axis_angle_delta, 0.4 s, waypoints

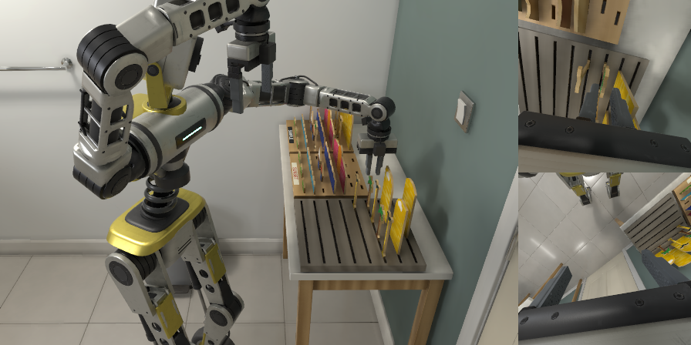R 279 1 558, 0 0 -100, 0 100 0, 110. L 441 465 166, 0 0 -100, 88 48 0, 19. Base. Camera 711 -759 927, -41 74 -54, 88 48 -1

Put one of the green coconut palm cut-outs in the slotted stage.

right position: 0.0 0.0 0.0
left position: 0.0 0.1 -5.1
base: 0.0 0.0 0.0
